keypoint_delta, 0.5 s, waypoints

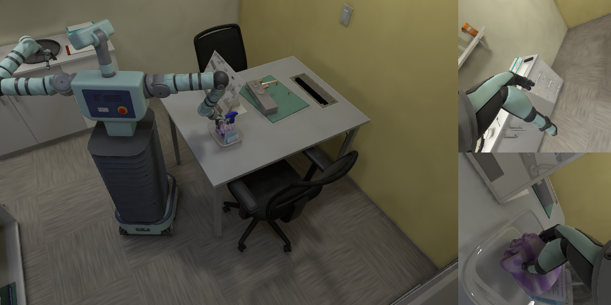R -13 1379 1414, 15 97 -21, 88 -4 48, 33, tips 10 17 104, 17 62 105, 4 63 106. L -1019 1052 1595, 0 100 0, -1 0 -100, 81, tips 13 10 103, 18 -89 104, 3 -89 105. Base. Camera 1440, 2 75 66, 100 -2 0

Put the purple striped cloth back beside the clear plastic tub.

R500516498513500507487500493t504522494i499486497m500490497 L499501501501499499501500499 B500499500
